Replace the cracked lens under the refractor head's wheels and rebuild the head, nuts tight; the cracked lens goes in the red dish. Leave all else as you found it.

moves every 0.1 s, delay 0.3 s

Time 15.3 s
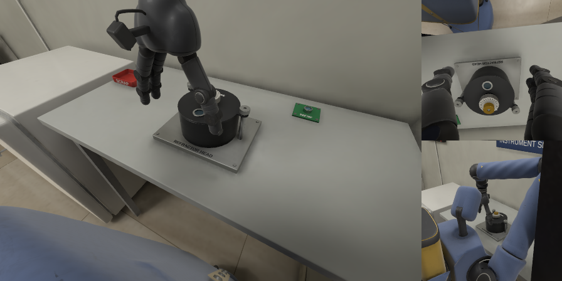C546 R480553322500600500420500560152t500408677i515590678m485590678e583451282 E537545

R499499500
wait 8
Rt500501500i500499500m500499500
R499499499t500509500i500491500m500491500
R499498499t500512500i500488500m500488500
Rt500511500i500489500m500489500
Rt500509499i500490499m500490499
Rt500507499i500489499m500489499
Rt500506500i500489500m500489500
Rt500506500i500488500m500488500
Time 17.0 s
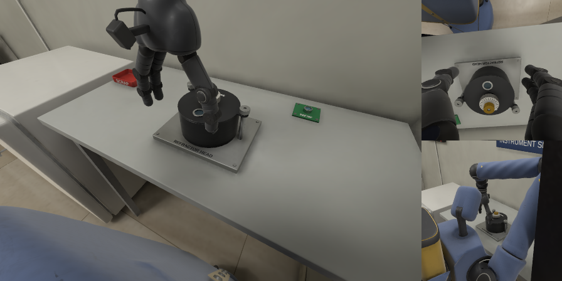C546 R480553321500600500420500560131t500422677i515576679m485576679e583451282 E537545

Rt500507500i500488500m500488500
R498499500t500508500i500488500m500488500
R497498499t500508500i500488500m500488500
Rt500509500i500488499m500488499
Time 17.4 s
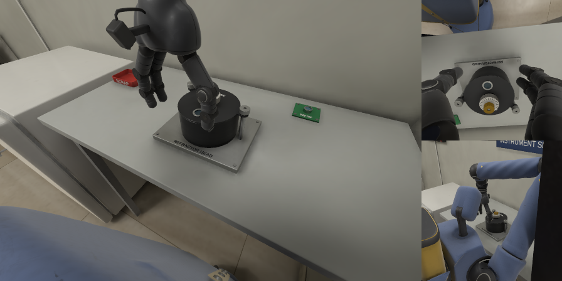C546 R480553321500600500420500560112t500429677i515563678m485563678e583451281 E537545

Rt500509500i500488494m500488494
Rt500509500i500488488m500488488
Rt500509500i500487484m500487484
Rt500510499i500489488m500489488
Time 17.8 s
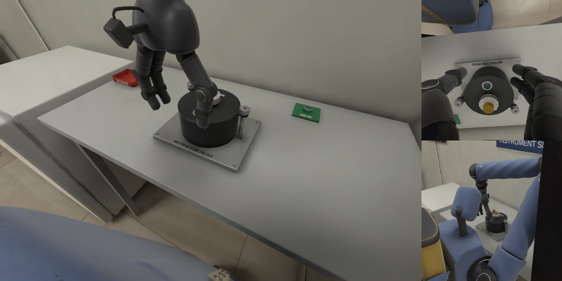C546 R479552321500600500420500560083t500440677i515546676m485546676e583451282 E537545

Rt500512492i500490493m500490493
R499498500t500512487i500497498m500497498
R499494500t500512484i500497499m500497499e500494500
R499488500t500511489e500488501
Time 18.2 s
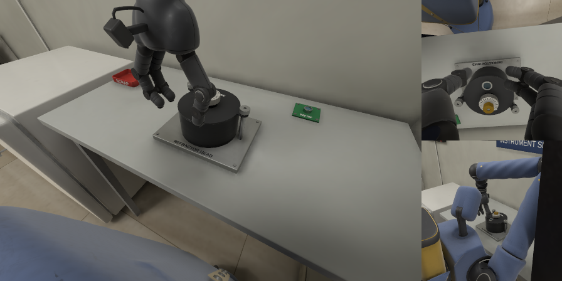C546 R479552321500600500420500560060t500450676i515533661m485533661e583451281 E537545

R499483499t500509494i500498500m500498500e500484501
R499480499t500502503i500496499m500496499e500482500
R499476500t500493505i500499500m500499500e500479499
R499473500t500499499e500477498
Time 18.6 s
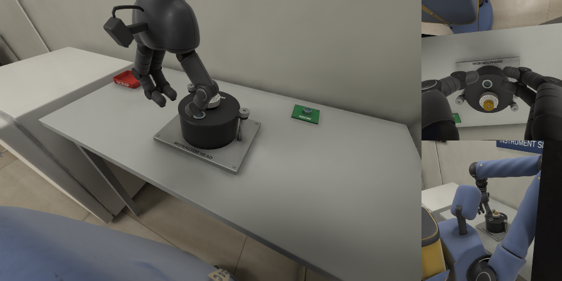C546 R479552321500600500420500560040t500466659i515529660m485529660e583450281 E537545

R499476499t500508495i500498500m500498500e500479500
R499479499t500519491i500491497m500491497e500480501
R499479500t500503499i500501500m500501500e500480501
R499479500e500480501
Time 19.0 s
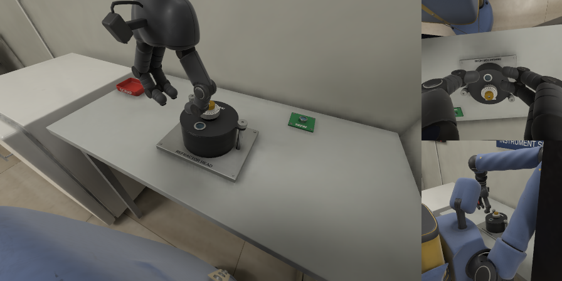C546 R479550322500600500420500560039t500465661i515527660m485527660e582449280 E537545

R499479499e500480501
R499479499e500480501
R498478499e500479500
R498479499e500480501
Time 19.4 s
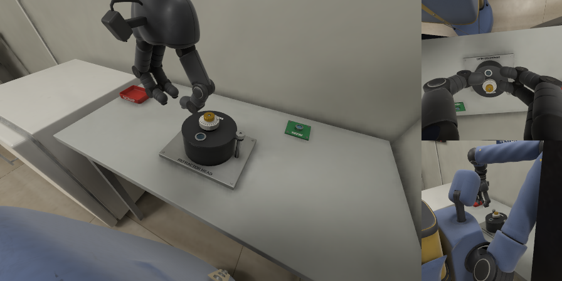C546 R479551321500600500420500560031t500472658i515526659m485526659e582449280 E537545

R499479500e500480501
R499479500e501480501
R499478500e501480501
R499478499e500480501
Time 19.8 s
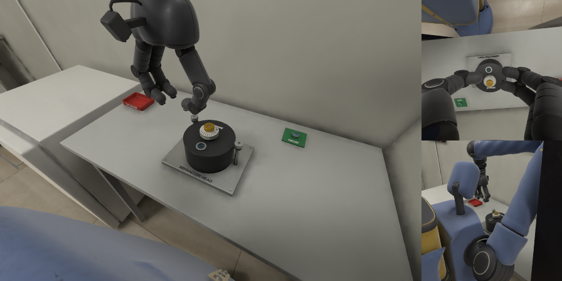C546 R479551321500600500420500560034t500471659i515528660m485528660e582449280 E537545

R499478499e500480500
R499479499e500480500
R499480500e500481501
R498480500e500481501
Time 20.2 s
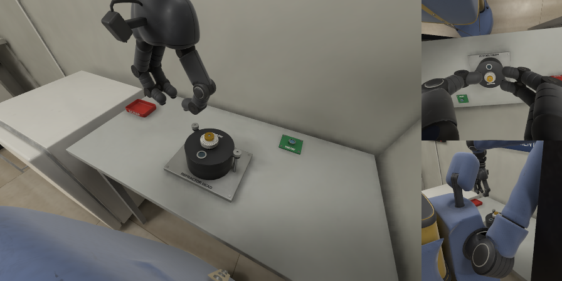C546 R479551321500600500420500560034t500471659i515528660m485528660e582449280 E537545

R498480499e500481501
R499480499e501481501
R499483500e501482503
R499487500e501485504
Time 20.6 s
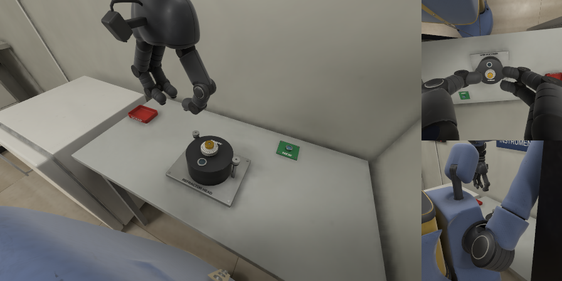C546 R479551321500600500420500560034t500471659i515528660m485528660e582450280 E537545

R498492499e501491503
hold
R499499500
hold
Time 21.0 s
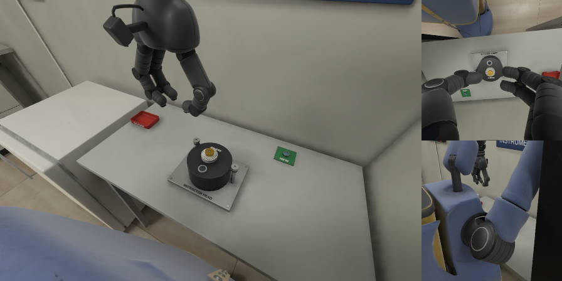C546 R479553321500600500420500560034t500471659i515528660m485528660e582451281 E537545

hold
hold
B500501500
B497504500
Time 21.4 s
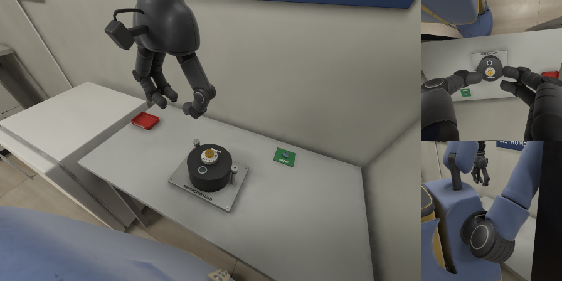C546 R479553321500600500420500560034t500471659i515528660m485528660e583451281 E537545

B494510500
B490517500
B486524500
R496499500 B482530500
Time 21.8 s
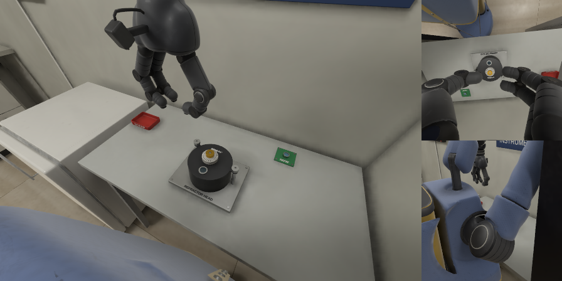C546 R479553321499600500420499560034t500471659i515528660m485528660e583451282 E537545

B479536500
B476541500
B473545500
B471549499
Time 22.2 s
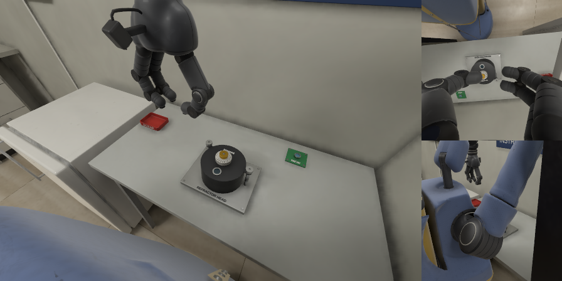C546 R479553321500600500420500560034t500471659i515528660m485528660e582451282 E537545

B468553499
B466557500
B465559500
B464561500
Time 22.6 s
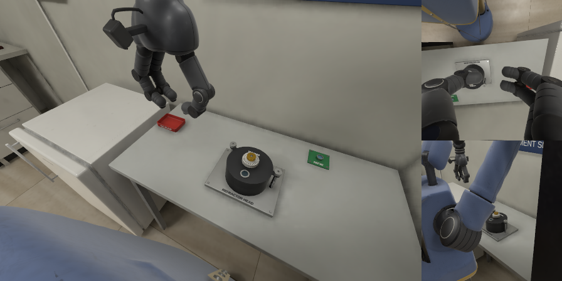C546 R479553321499600500420500560034t500471659i515528660m485528660e585451281 E537545

B464561500
B464560500
B464560500
B465559500
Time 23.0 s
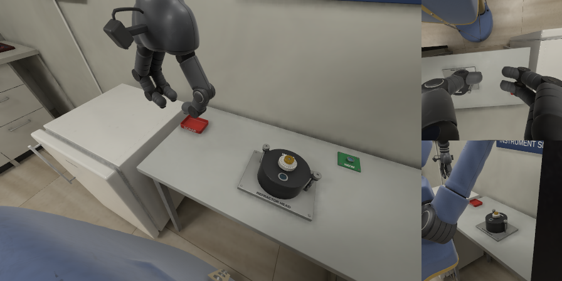C546 R479553321500600500420500560034t500471659i515528660m485528660e583451281 E537545

B467557500
B469554499
B470550499
B472546500
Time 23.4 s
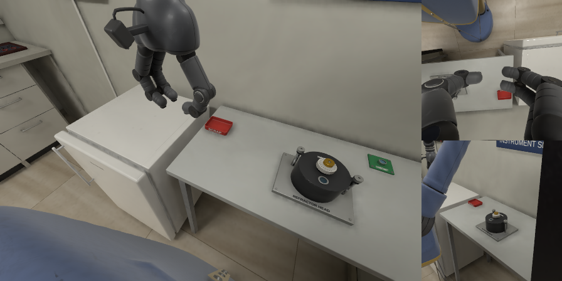C546 R479553321500600500420500560034t500471659i515528660m485528660e586451281 E537545

B476541500
B479536500
B482530500
B485524500
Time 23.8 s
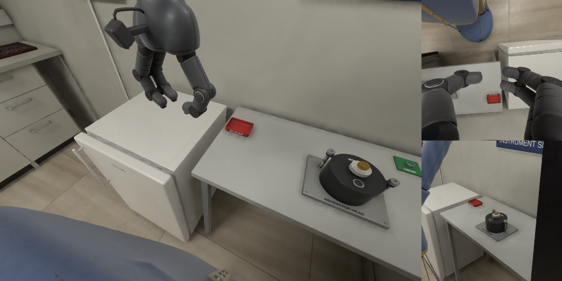C546 R480553321500600500420500560034t500471659i515528660m485528660e586451281 E537545

B489518500
B493512500
hold
hold
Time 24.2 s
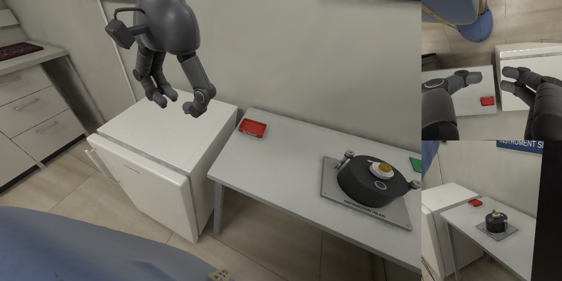C546 R480553322500600500420500560034t500471659i515528660m485528660e584451281 E537545

hold
hold
hold
hold
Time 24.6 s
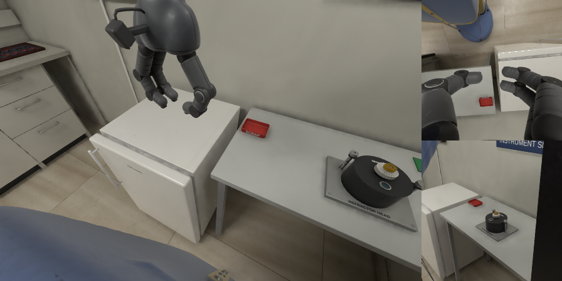C546 R479553321499600500420500560034t500471659i515528660m485528660e582451281 E537545

hold
hold
E499500
E485499
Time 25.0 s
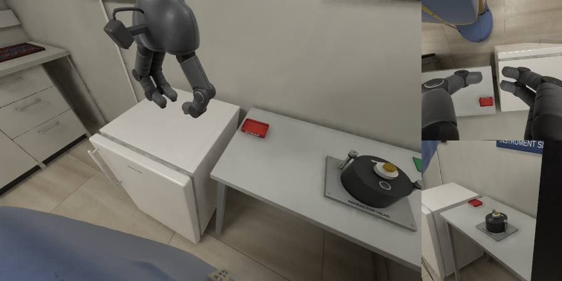C546 R479553321500600500420500560034t500471659i515528660m485528660e583451281 E537545

E457498
E422496
E392494
E374493
E371493
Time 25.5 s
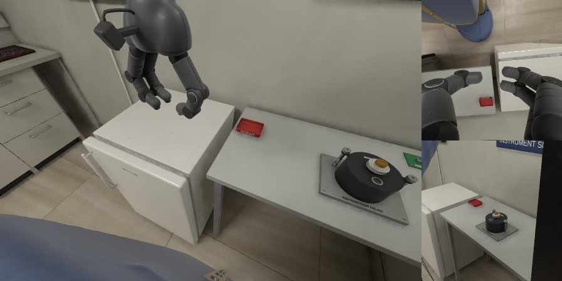C545 R470553319500600500414500551034t500471659i515528660m485528660e577451290 E531545

E383494
E411495
E447497
hold
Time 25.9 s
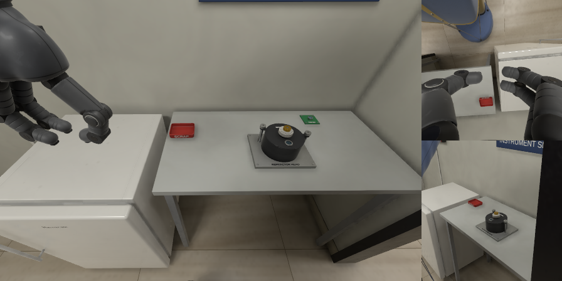C544 R429553294500600500400500501034t500471659i515528660m485528660e536452322 E501543

hold
hold
hold
hold
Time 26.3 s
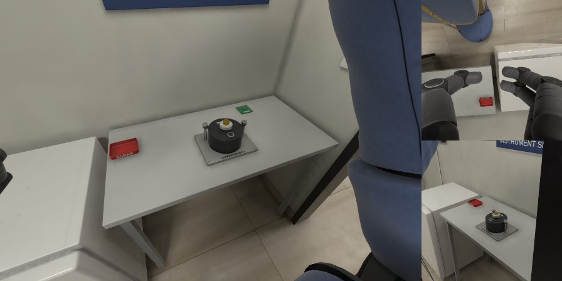C543 R415553276500600500403500477034t500471659i515528660m485528660e512452329 E487543

hold
R506503507500503500500
R514507516500507500500
R522511527500510500500
R528514535500513499500
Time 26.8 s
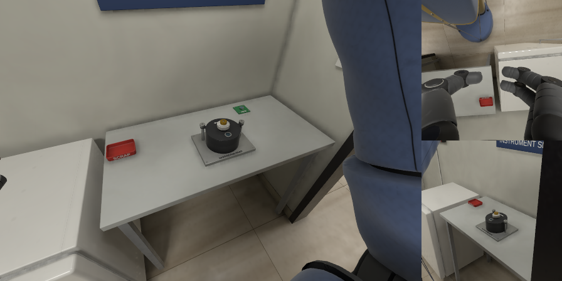C543 R417555278500600500402500480034t500471659i515528660m485528660e513453331 E487543

R530515538500514499500e534513525
R530515538501514500500e540503514
R531515537501514500500e542498507
R531515537501515499500e540503511
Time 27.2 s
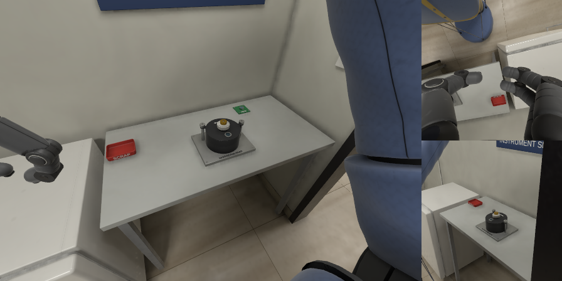C543 R429561294500600499400500499034t500471659i515528660m485528660e525458341 E487543

R530516538501515499500e537512516
R530516539500515499500e537515518
R530516539500514500500e537516517
R530515538501514500500e536516515
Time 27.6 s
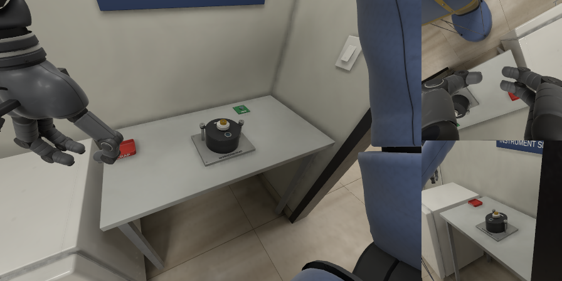C543 R441567309500600500402500519034t500471659i515528660m485528660e543460347 E487543

R530516537501515499500e535517513
R530515537501515499500e535517511
R530515538501514499500e535507502
R530515539501514499500e534500495
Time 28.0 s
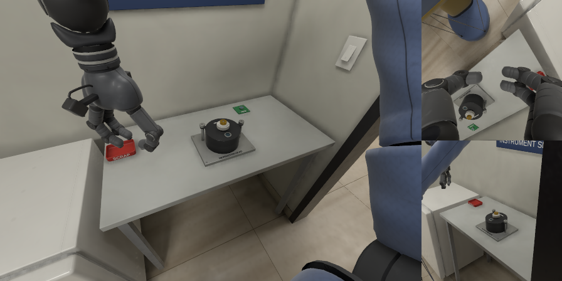C543 R454575326500600499409500540034t500471659i515528660m485528660e559468353 E487543

R530515538501514500500e533506498
R530515538502515500500e533514504
R531515539501515499500e531518506
R530515539501514499500e530518506
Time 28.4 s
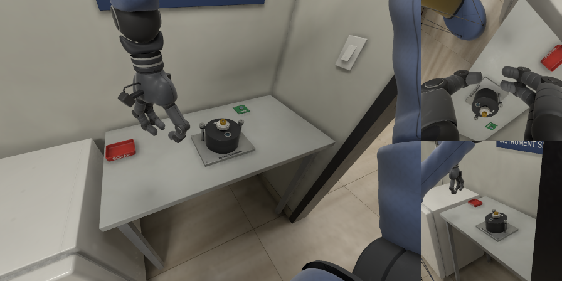C543 R470583346500600499421500562034t500471659i515528660m485528660e574471353 E487543

R530516538501514500500e529519505
R530515538501515499500e527516503
R530515538501515499500e522503494
R530515538502515499500e520501493
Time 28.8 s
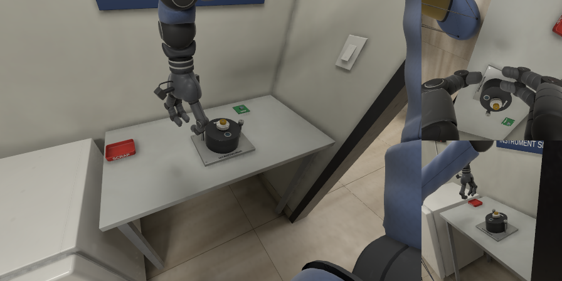C543 R483590363499600499437501578034t500471659i515528660m485528660e588479355 E487543

R530514538502514500500e522511499
R530515539501514500500e522518503
R530515539501514499500e519518504
R527514536501514499500e516516503
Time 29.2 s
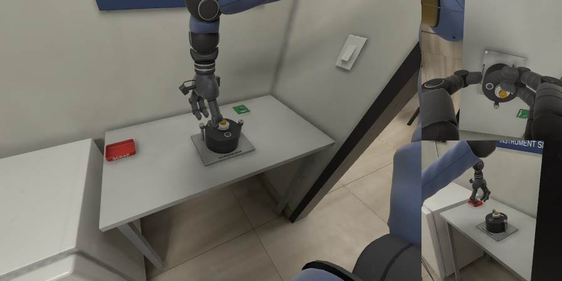C543 R497598381499600499456501590034t500471659i515528660m485528660e598482354 E487543

R521510527501511499500
R514506518502507499500
R507502509502504500500
R502500503
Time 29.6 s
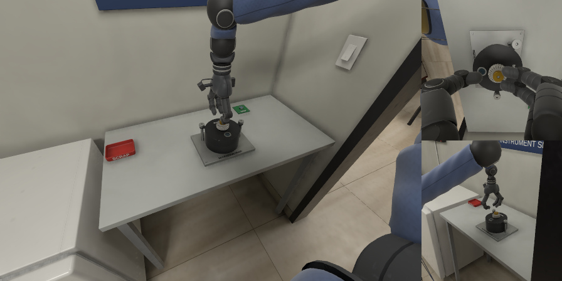C543 R507603394500600498472501596034t500471659i515528660m485528660e604488355 E487543

hold
hold
hold
R499498499
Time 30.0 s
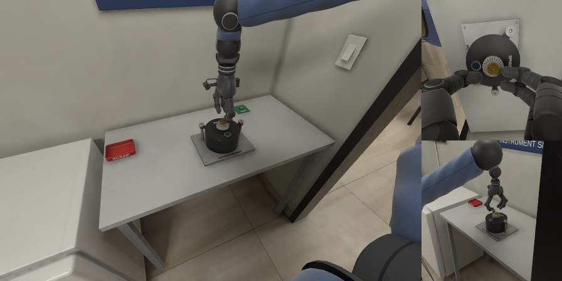C543 R510604397500600500475500597034t500471659i515528660m485528660e606490355 E487543

hold
R499497499
hold
hold
hold
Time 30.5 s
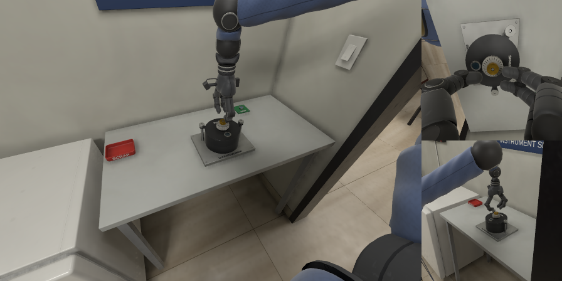C543 R510604397500600500475500597034t500471659i515528660m485528660e606489355 E487543

R497509499t500501499i500499500m500499500
R496519500t500504498i500497499m500497499
R497522500t500502499i500499500m500499500e496511509
R499519499t500505499i500496499m500496499
R499510498t500499501i500500501m500500501
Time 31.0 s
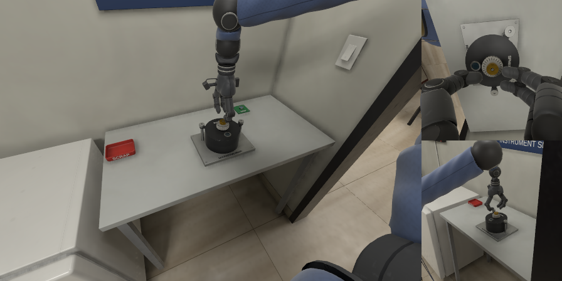C543 R509607397500600500475500597034t500471658i515528660m485528660e605492357 E487543

R500503498500500500500
Rt500497502
Rt500503501i500496500m500496500
R499498499t500505500i500495500m500495500
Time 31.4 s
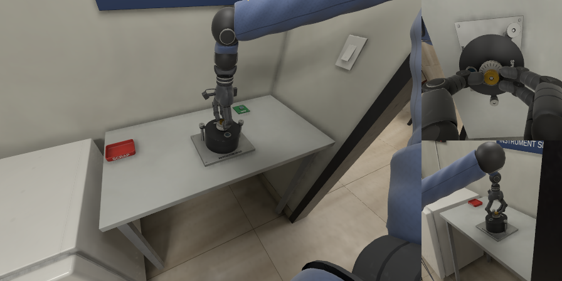C543 R509614397500600500475500597029t500474658i515525659m485525659e604494359 E487543

Rt500506500i500495500m500495500
Rt500499500i500495500m500495500
Ri500495500m500495500
Ri500495500m500495500
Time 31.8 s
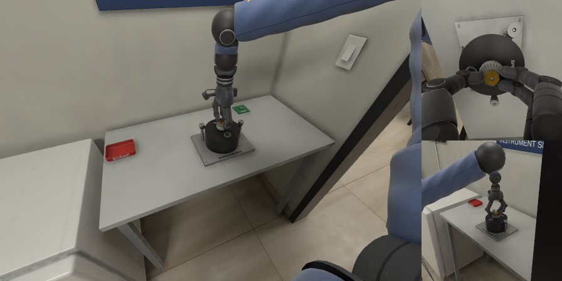C543 R509614397500600500475500597023t500475659i515522660m485522660e604494359 E487543

Rt500503498i500499499m500499499
Rt500508497i500497498m500497498
Rt500512494i500494496m500494496
Rt500512494i500492496m500491496
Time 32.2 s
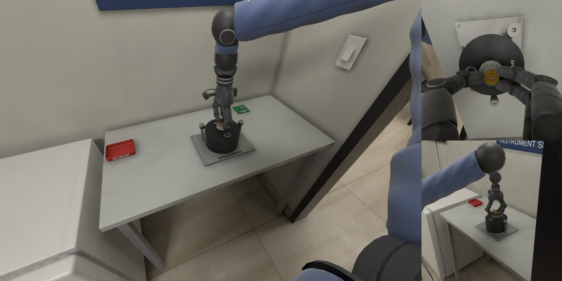C543 R509614397500600500475500597021t500474659i515518660m485518660e604494359 E487543

Rt500512495i500490496m500490496
Rt500512495m500490496
hold
R499498499
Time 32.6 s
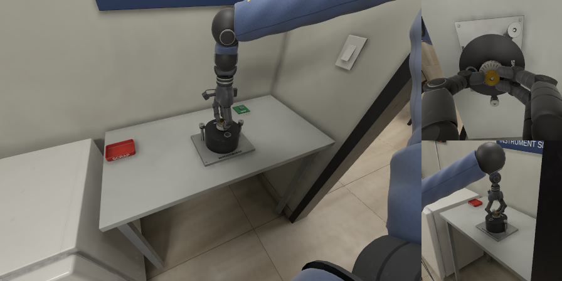C543 R509614397500600500475500597018t500477658i515517660m485518660e604494359 E487543

hold
R499498499500497500500
R499498499500480500500
R500498499500461500500e497495498
R500498500500453500500
R500498500500451500500e496491496
R500498500500451500500
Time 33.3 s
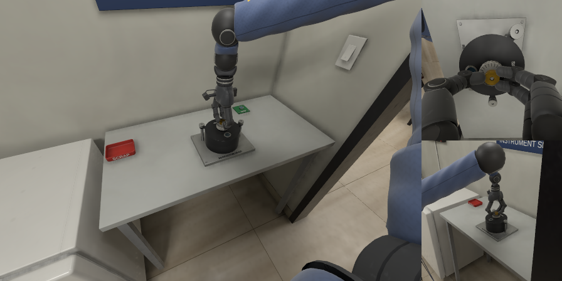C543 R509614397500600500456500590018t500477658i515517660m485518660e604493358 E487543

R499498500500452500500e495492497
R499498501499452500500
R499498501500451500500e494491497
R499498501500451500500
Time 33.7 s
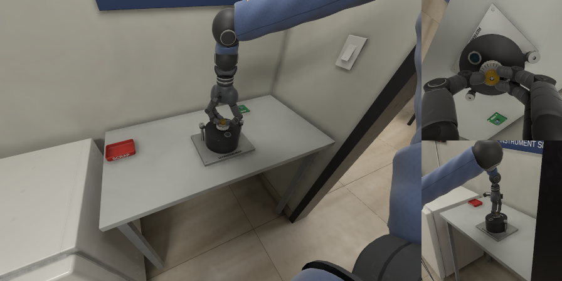C543 R509614397500600500407500537017t500477658i515517660m485517660e602489356 E487543

R499498501500451500500e494491497
R499498501500451500500
R499498501500452500500e493492497
R498498501500452500500
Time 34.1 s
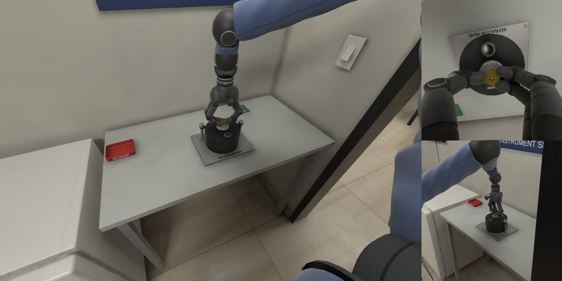C543 R509614397500600500406500466017t500477658i515517660m485517660e600484355 E487543

R498498501500451500500e491490496
R498498501500451499500
R498498500500452499500e491489496
R498498500500452500500
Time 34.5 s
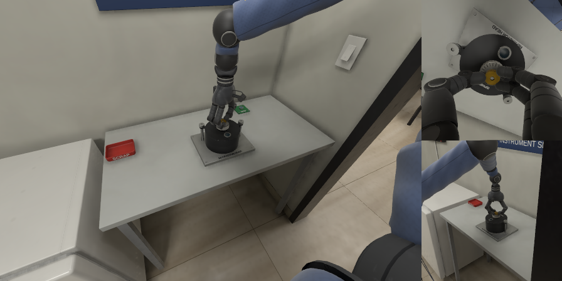C543 R509614398499600500462500408017t500478658i515517660m485518660e597480353 E487543

R498498500500451500500e491490496
R498498500500451500500t500510495i500490494m500489494
R498498499500451500500e490489495
R498498499500452500500
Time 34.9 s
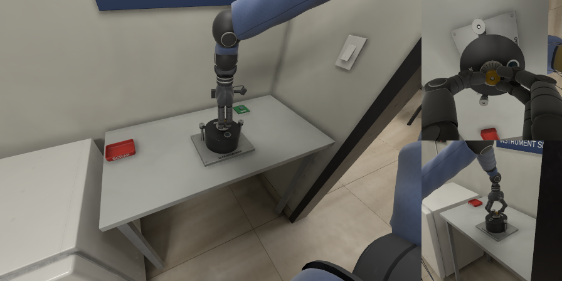C543 R509614398500600500524500403017t500478658i515518660m485518660e593475351 E487543

R498498499500451500500
R498497499500451500500e488490495
R499497499500452500500
R499497499500453500500
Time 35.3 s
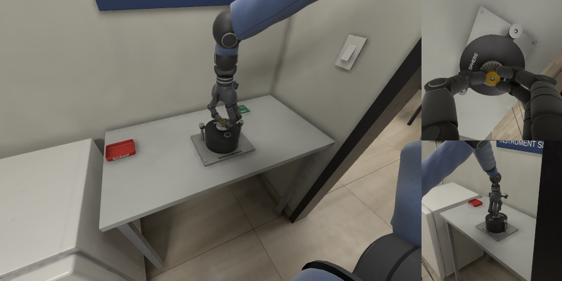C543 R508614397500600500583500444017t500478658i515517660m485518660e589470348 E487543

R499497499500453500500
R499497499500453500500e495497499
R499497499500454499500e499501501
R500497499500454500500t500507497i500493497m500493497e500502502
